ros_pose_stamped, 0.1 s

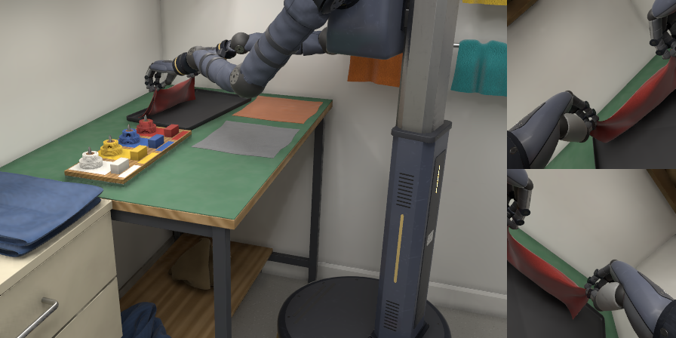R 771 -140 104, 46 5 -88, 86 21 46, 0, tips 17 49 121, 23 59 126, 3 52 123, -12 52 122, -28 54 109. L 747 70 103, 47 5 -88, -88 3 -47, 0, tips 16 -49 121, 23 -57 126, 3 -54 124, -12 -50 122, -27 -52 109. Base. Camera -579 1457 596, 52 -76 -38, -83 -56 0
right_pose: {position: {x: 0.7705, y: -0.1401, z: 0.1039}, orientation: {x: 0.605, y: 0.759, z: 0.170, w: 0.170}}
right_gripper: {position: 0.0000}
right_thumb: {thumb_x: 0.0170, thumb_y: 0.0494, thumb_z: 0.1207}
right_index: {index_x: 0.0230, index_y: 0.0592, index_z: 0.1258}
right_middle: {middle_x: 0.0034, middle_y: 0.0523, middle_z: 0.1230}
right_ring: {ring_x: -0.0123, ring_y: 0.0519, ring_z: 0.1217}
right_little: {little_x: -0.0277, little_y: 0.0537, little_z: 0.1094}
left_pose: {position: {x: 0.7471, y: 0.0700, z: 0.1033}, orientation: {x: -0.681, y: 0.690, z: -0.151, w: 0.192}}
left_gripper: {position: 0.0000}
left_thumb: {thumb_x: 0.0159, thumb_y: -0.0490, thumb_z: 0.1208}
left_index: {index_x: 0.0230, index_y: -0.0571, index_z: 0.1260}
left_middle: {middle_x: 0.0032, middle_y: -0.0536, middle_z: 0.1240}
left_ring: {ring_x: -0.0124, ring_y: -0.0498, ring_z: 0.1217}
left_little: {little_x: -0.0274, little_y: -0.0525, little_z: 0.1087}
base: {forward: 0.0000, left: 0.0000, turn_left: 0.000}

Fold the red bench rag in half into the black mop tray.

right_pose: {position: {x: 0.7582, y: -0.1417, z: 0.0949}, orientation: {x: 0.605, y: 0.759, z: 0.170, w: 0.169}}
right_thumb: {thumb_x: 0.0212, thumb_y: 0.0793, thumb_z: 0.1010}
right_index: {index_x: 0.0197, index_y: 0.0350, index_z: 0.1148}
right_middle: {middle_x: 0.0043, middle_y: 0.0462, middle_z: 0.1196}
left_pose: {position: {x: 0.7346, y: 0.0688, z: 0.0939}, orientation: {x: -0.681, y: 0.690, z: -0.150, w: 0.192}}
left_thumb: {thumb_x: 0.0208, thumb_y: -0.0795, thumb_z: 0.1008}
left_index: {index_x: 0.0193, index_y: -0.0322, index_z: 0.1140}
left_middle: {middle_x: 0.0045, middle_y: -0.0445, middle_z: 0.1192}
left_little: {little_x: -0.0273, little_y: -0.0525, little_z: 0.1087}
